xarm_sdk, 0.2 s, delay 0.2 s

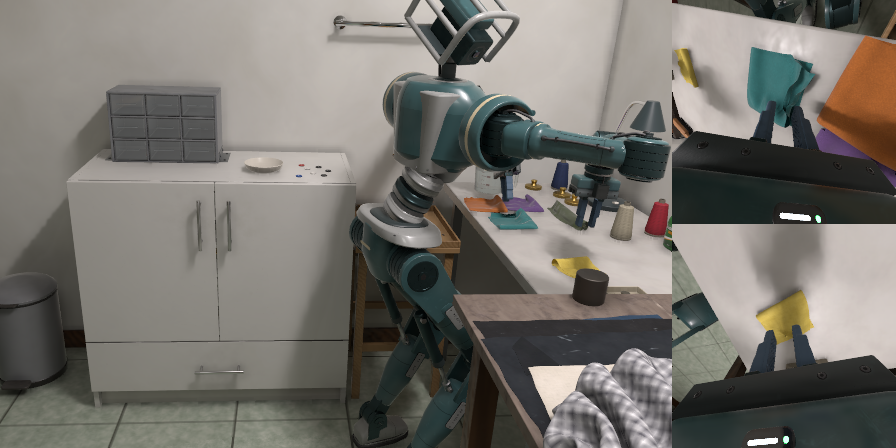R 335 -246 884, -6 2 -100, 95 -30 -6, 24. L 383 141 827, -15 -50 -85, 26 81 -53, 24. Base. Camera -842 -1400 1416, 36 87 -35, 93 -37 4
right.set_servo_cartesian([334.9, -245.8, 884.3, -176.4, 0.1, 72.3])
right.set_gripper_position(183)
left.set_servo_cartesian([383.0, 141.2, 827.3, -148.2, 0.3, 162.7])
left.set_gripper_position(182)
base.move(0.0, 0.0, 0.0)

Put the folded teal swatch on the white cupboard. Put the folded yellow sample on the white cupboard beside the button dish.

right.set_servo_cartesian([335.1, -245.8, 884.1, -176.4, 0.1, 72.3])
left.set_servo_cartesian([384.1, 144.6, 835.2, -151.8, 0.0, 162.7])
left.set_gripper_position(205)
base.move(-0.1, 0.0, 0.0)
